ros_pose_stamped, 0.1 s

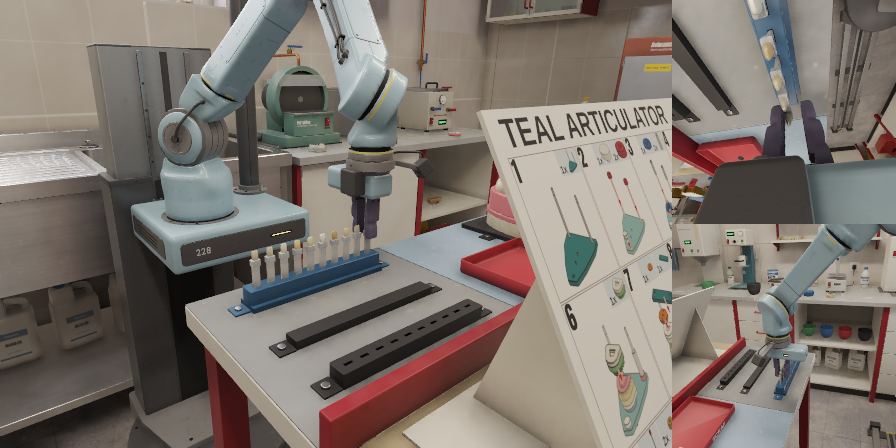R 534 77 67, 0 0 -100, -100 1 0, 17. Base. Camera 997 -347 283, -75 58 -32, 61 79 1
pose: {position: {x: 0.5335, y: 0.0768, z: 0.0674}, orientation: {x: -0.705, y: 0.710, z: -0.001, w: 0.002}}
gripper: {position: 0.0175}
base: {forward: 0.0000, left: 0.0000, turn_left: 0.000}

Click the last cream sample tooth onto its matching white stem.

pose: {position: {x: 0.5340, y: 0.0767, z: 0.0809}, orientation: {x: -0.705, y: 0.709, z: -0.001, w: 0.002}}
gripper: {position: 0.0575}
